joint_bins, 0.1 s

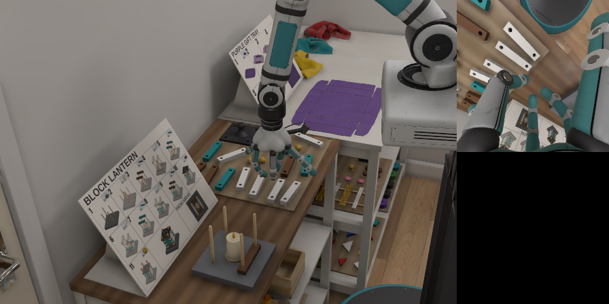R joints -5 42 126 -1 12 -60, 449 36 130, 0 0 -100, 41 91 0, 29, tips 0 -23 147, 113 -36 129, 14 18 147, -13 18 146, -108 -35 133. Torso joints 865. Base. Camera 230 1394 1074, 21 -82 -54, -98 -22 -5

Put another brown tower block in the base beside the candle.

133 130 128 124 126 143 47 128 128 128 128 128 128 128 128 128 128 128 128 128 128 128 128 128 128 128
